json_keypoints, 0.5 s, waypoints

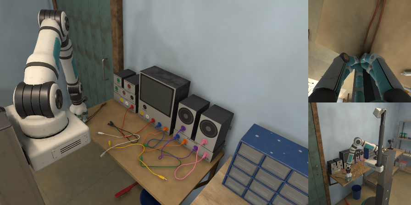R 342 359 16, 0 -1 -100, -39 -92 1, 3, tips 0 -10 144, 10 -4 143, 6 8 144, -5 6 143, -9 -4 143. Base. Camera -96 -623 853, 63 55 -55, 69 -72 7
{"arm": {"points": [342.3, 360.0, 136.1, 346.4, 369.6, 16.0, 337.6, 348.6, 16.2], "thumb": [0.0, -10.1, 143.7], "index": [9.9, -4.5, 143.4], "middle": [5.7, 8.1, 143.5], "ring": [-5.0, 6.5, 143.4], "little": [-9.0, -3.6, 143.2]}, "base": [0.0, 0.0, 0.000]}

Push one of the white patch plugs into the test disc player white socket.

{"arm": {"points": [342.5, 360.6, 135.3, 346.1, 369.2, 15.2, 338.3, 350.8, 15.4], "thumb": [0.0, -4.7, 140.6], "index": [0.9, 0.0, 137.9], "middle": [0.2, 0.1, 138.0], "ring": [1.4, -1.4, 137.4], "little": [0.2, 0.2, 137.5]}, "base": [0.2, 0.0, 0.000]}
